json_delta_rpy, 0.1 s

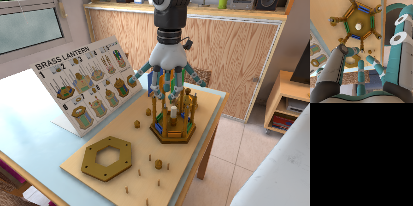R 469 17 211, 0 1 -100, -71 71 1, 28, tips 0 -22 147, 110 -36 132, 13 18 146, -13 17 146, -112 -37 130. Camera 146 329 488, 63 -52 -58, -64 -77 -1

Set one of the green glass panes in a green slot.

{"arm": {"position": {"x": 14.3, "y": -16.9, "z": 2.2}, "rotation": {"roll": 0.1, "pitch": 0.3, "yaw": -9.5}, "grip": 0.12}}
